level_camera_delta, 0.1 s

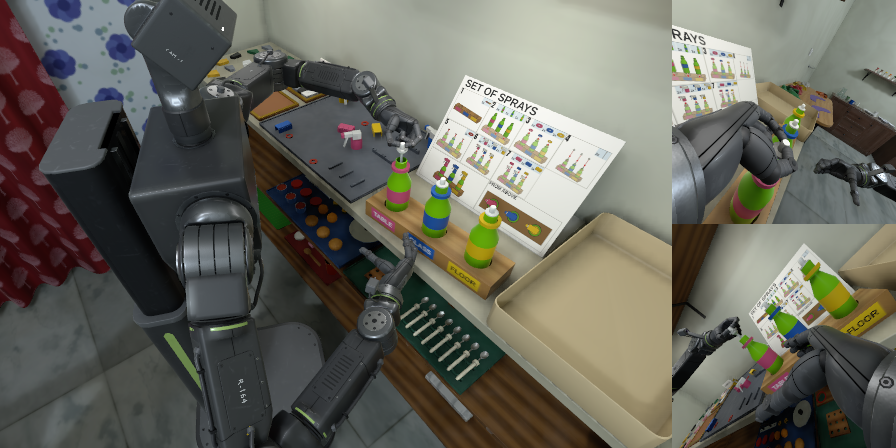R 80 633 560, -34 0 94, 94 0 34, 81, tips 13 -10 103, 18 89 104, 3 90 105, -11 90 102, -24 88 86. L 132 524 755, -14 40 -91, -99 1 15, 2, tips 15 -28 90, 16 -48 91, 5 -38 53, -8 -35 48, -18 -34 43. Base. Camera 1569, -3 71 70, 100 4 0

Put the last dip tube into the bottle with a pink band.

Rt500500500i500500500 L500529500500500500498t500496498i500505498m500500500r500501501l500500500 B500500500
